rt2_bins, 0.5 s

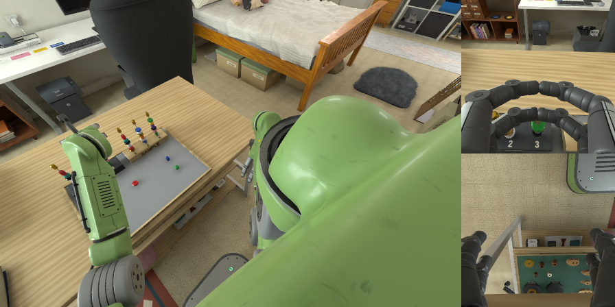R 286 -449 -5, 0 0 -100, 1 100 0, 126, tips 18 -74 147, 18 74 147, -18 74 147, -18 -74 147. L 729 -28 193, 86 -1 -50, -1 -100 -1, 0, tips 18 7 131, 18 -5 131, -18 -6 131, -18 6 130. Base. Camera 82 -56 669, 40 -44 -81, -74 -68 0

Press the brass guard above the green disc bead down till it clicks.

0 128 128 128 128 128 128 0 128 128 128 128 128 128 128 128 128 128 128 128 128 128 120 128 128 128 255 128 129 128 128 127 128 128 126 128 128 130 128 128 128 128
